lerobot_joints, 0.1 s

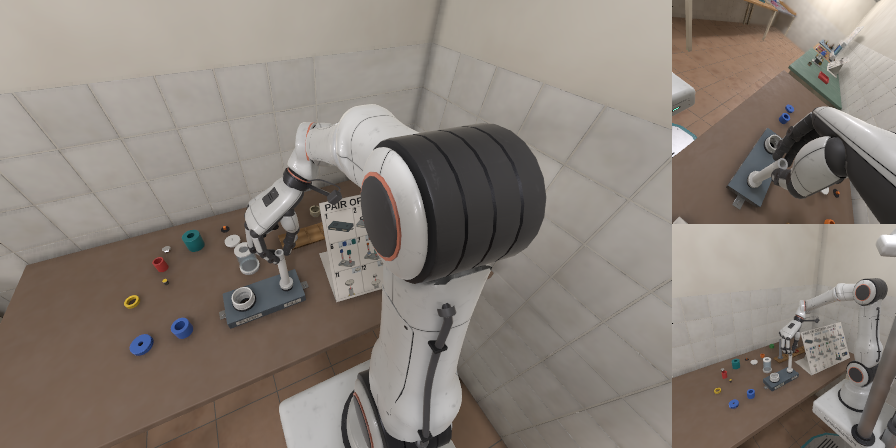R joints 6 4 114 12 87 -138, 472 85 190, -1 -2 -100, -5 100 -2, 12, tips 21 49 177, 34 81 178, 9 82 178, -14 61 79, -31 59 72. Torso joints 519. Base. Camera 15 124 738, 64 -28 -71, -40 -92 0
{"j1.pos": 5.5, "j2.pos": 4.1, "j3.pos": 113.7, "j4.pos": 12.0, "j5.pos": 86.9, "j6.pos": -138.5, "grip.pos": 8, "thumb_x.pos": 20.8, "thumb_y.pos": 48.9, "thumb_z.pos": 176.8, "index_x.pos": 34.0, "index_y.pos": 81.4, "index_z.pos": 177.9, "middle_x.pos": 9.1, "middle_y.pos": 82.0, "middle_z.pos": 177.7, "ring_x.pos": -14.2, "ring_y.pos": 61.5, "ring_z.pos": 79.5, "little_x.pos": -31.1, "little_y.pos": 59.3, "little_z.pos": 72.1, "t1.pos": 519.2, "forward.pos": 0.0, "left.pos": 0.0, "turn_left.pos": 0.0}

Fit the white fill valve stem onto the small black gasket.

{"j1.pos": 6.6, "j2.pos": -5.0, "j3.pos": 123.6, "j4.pos": 22.8, "j5.pos": 69.4, "j6.pos": -116.9, "grip.pos": 0, "thumb_x.pos": 21.1, "thumb_y.pos": 61.0, "thumb_z.pos": 173.8, "index_x.pos": 32.8, "index_y.pos": 76.7, "index_z.pos": 176.1, "middle_x.pos": 8.1, "middle_y.pos": 74.0, "middle_z.pos": 174.7, "ring_x.pos": -14.6, "ring_y.pos": 61.1, "ring_z.pos": 79.5, "little_x.pos": -30.4, "little_y.pos": 58.7, "little_z.pos": 72.7, "t1.pos": 519.0, "forward.pos": 0.1, "left.pos": 0.0, "turn_left.pos": 0.0}
